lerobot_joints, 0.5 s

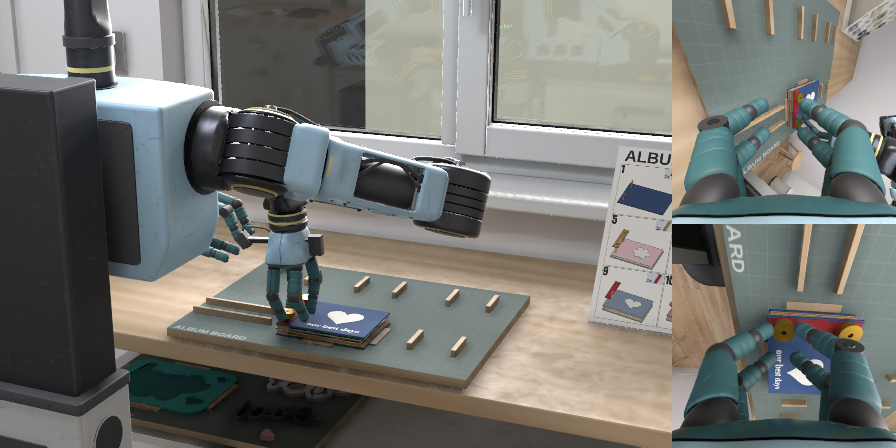R joints 62 51 -84 132 -114 94 -105, 328 -152 857, 1 -8 -100, 100 8 0, 20, tips 18 -18 130, 19 18 131, -19 14 130, -19 -16 130. L joints 43 47 -58 112 -88 54 -45, 428 13 916, 3 -78 -62, -3 -62 78, 31, tips 19 23 131, 19 -24 131, -19 -24 131, -19 24 131. Torso joints 687. Base. Camera -1130 -885 1513, 87 40 -30, 41 -91 -1
{"right_j1.pos": 62.4, "right_j2.pos": 50.6, "right_j3.pos": -83.5, "right_j4.pos": 131.6, "right_j5.pos": -114.4, "right_j6.pos": 94.4, "right_j7.pos": -104.6, "right_grip.pos": 18, "right_thumb_x.pos": 18.4, "right_thumb_y.pos": -17.7, "right_thumb_z.pos": 130.4, "right_index_x.pos": 18.6, "right_index_y.pos": 18.1, "right_index_z.pos": 130.9, "right_middle_x.pos": -18.6, "right_middle_y.pos": 14.3, "right_middle_z.pos": 129.6, "right_ring_x.pos": -18.6, "right_ring_y.pos": -15.8, "right_ring_z.pos": 129.9, "left_j1.pos": 43.3, "left_j2.pos": 46.7, "left_j3.pos": -58.0, "left_j4.pos": 111.9, "left_j5.pos": -88.3, "left_j6.pos": 53.9, "left_j7.pos": -45.3, "left_grip.pos": 28, "left_thumb_x.pos": 18.6, "left_thumb_y.pos": 23.4, "left_thumb_z.pos": 131.2, "left_index_x.pos": 18.6, "left_index_y.pos": -23.9, "left_index_z.pos": 131.4, "left_middle_x.pos": -18.6, "left_middle_y.pos": -23.7, "left_middle_z.pos": 131.0, "left_ring_x.pos": -18.6, "left_ring_y.pos": 24.0, "left_ring_z.pos": 131.1, "t1.pos": 686.7, "forward.pos": 0.0, "left.pos": 0.0, "turn_left.pos": 0.0}

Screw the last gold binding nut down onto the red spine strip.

{"right_j1.pos": 54.4, "right_j2.pos": 49.6, "right_j3.pos": -75.7, "right_j4.pos": 131.7, "right_j5.pos": -112.2, "right_j6.pos": 97.0, "right_j7.pos": -32.4, "right_grip.pos": 3, "right_thumb_x.pos": 18.5, "right_thumb_y.pos": -10.0, "right_thumb_z.pos": 128.2, "right_index_x.pos": 18.6, "right_index_y.pos": 4.9, "right_index_z.pos": 126.4, "right_middle_x.pos": -18.6, "right_middle_y.pos": 5.4, "right_middle_z.pos": 126.7, "right_ring_x.pos": -18.6, "right_ring_y.pos": -6.4, "right_ring_z.pos": 126.5, "left_j1.pos": 43.3, "left_j2.pos": 46.7, "left_j3.pos": -58.0, "left_j4.pos": 112.0, "left_j5.pos": -88.3, "left_j6.pos": 53.9, "left_j7.pos": -45.2, "left_grip.pos": 28, "left_thumb_x.pos": 18.6, "left_thumb_y.pos": 24.0, "left_thumb_z.pos": 131.5, "left_index_x.pos": 18.6, "left_index_y.pos": -24.3, "left_index_z.pos": 131.7, "left_middle_x.pos": -18.6, "left_middle_y.pos": -24.4, "left_middle_z.pos": 131.3, "left_ring_x.pos": -18.6, "left_ring_y.pos": 24.2, "left_ring_z.pos": 131.4, "t1.pos": 686.3, "forward.pos": 0.1, "left.pos": -0.1, "turn_left.pos": 0.0}
